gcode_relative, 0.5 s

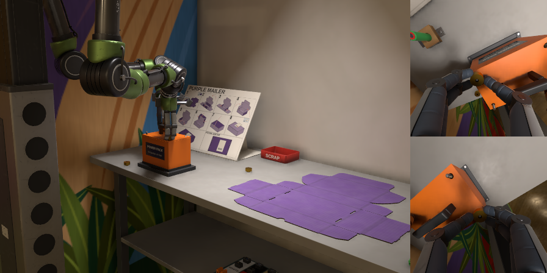R 384 -63 947, 0 0 -100, -49 -87 0, 18, tips 0 -18 145, 12 17 146, -12 18 146. L 461 62 945, 0 0 -100, -52 -85 0, 18, tips 0 17 144, 12 -18 147, -12 -17 146. Base. Camera -584 -1236 1285, 68 70 -22, 72 -70 1

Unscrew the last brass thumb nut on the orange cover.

T1 G91 G1 X-1.7 Y0.5 Z-0.6 A-0.1 B0.1 C48.0 S0.4
T1 M100 (thumb) 0.0 12.2 -6.5
T1 M100 (index) 0.0 -10.4 -3.9
T1 M100 (middle) 0.0 -10.0 -3.7
T2 G91 G1 X1.8 Y0.1 Z-0.4 A0.6 B-0.1 C48.2 S0.0
T2 M100 (thumb) 0.0 -11.3 -5.0
T2 M100 (index) 0.0 9.2 -3.5
T2 M100 (middle) 0.0 9.7 -3.7
